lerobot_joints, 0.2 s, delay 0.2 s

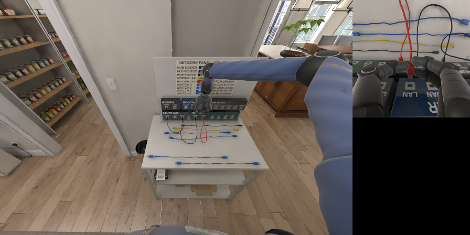R joints 99 33 -110 89 -71 4 58, 877 -204 191, 9 1 -100, 4 100 2, 7, tips 0 -17 158, 15 9 160, -15 16 160. Torso joints 849. Base. Head 0 42. Camera 143 -6 811, 74 0 -67, 0 -100 0
{"j1.pos": 99.0, "j2.pos": 32.9, "j3.pos": -110.2, "j4.pos": 88.6, "j5.pos": -71.3, "j6.pos": 3.6, "j7.pos": 58.3, "grip.pos": 5, "thumb_x.pos": 0.0, "thumb_y.pos": -17.0, "thumb_z.pos": 158.2, "index_x.pos": 15.2, "index_y.pos": 9.1, "index_z.pos": 160.0, "middle_x.pos": -15.2, "middle_y.pos": 15.8, "middle_z.pos": 160.1, "t1.pos": 848.7, "forward.pos": 0.0, "left.pos": 0.0, "turn_left.pos": 0.0, "pan.pos": 0.0, "tilt.pos": 42.1}

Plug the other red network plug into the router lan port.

{"j1.pos": 98.9, "j2.pos": 33.0, "j3.pos": -110.2, "j4.pos": 88.8, "j5.pos": -71.2, "j6.pos": 3.4, "j7.pos": 58.4, "grip.pos": 0, "thumb_x.pos": 0.0, "thumb_y.pos": -4.5, "thumb_z.pos": 150.9, "index_x.pos": 15.2, "index_y.pos": -0.9, "index_z.pos": 154.4, "middle_x.pos": -15.2, "middle_y.pos": 5.4, "middle_z.pos": 154.7, "t1.pos": 848.7, "forward.pos": 0.1, "left.pos": 0.0, "turn_left.pos": 0.0, "pan.pos": 0.1, "tilt.pos": 42.0}
